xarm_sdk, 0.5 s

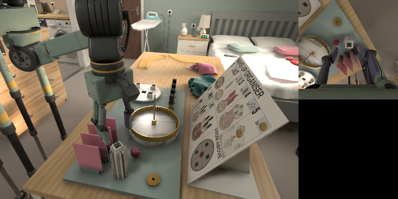R 721 -297 184, 2 -1 -100, -60 -80 0, 57. Base. Camera 860 -587 458, -17 84 -52, 98 21 1
arm.set_servo_cartesian([721.3, -297.4, 184.0, -179.9, -1.1, -37.1])
arm.set_gripper_position(401)
base.move(0.0, 0.0, 0.0)

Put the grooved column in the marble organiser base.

arm.set_servo_cartesian([720.8, -298.0, 168.0, -179.9, -1.1, -39.6])
